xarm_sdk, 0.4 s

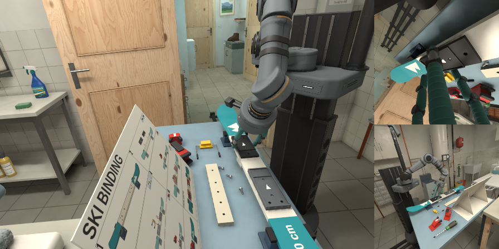R 441 51 78, -30 -50 -81, 42 69 -58, 70. Base. Camera 960 476 471, -49 -75 -45, -81 58 -7
arm.set_servo_cartesian([440.6, 50.7, 77.6, -144.4, 0.0, 148.5])
arm.set_gripper_position(466)
base.move(0.0, 0.0, 0.0)

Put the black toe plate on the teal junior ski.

arm.set_servo_cartesian([440.6, 50.7, 76.6, -144.5, 0.0, 148.5])
arm.set_gripper_position(546)
base.move(-0.1, -0.1, 0.0)
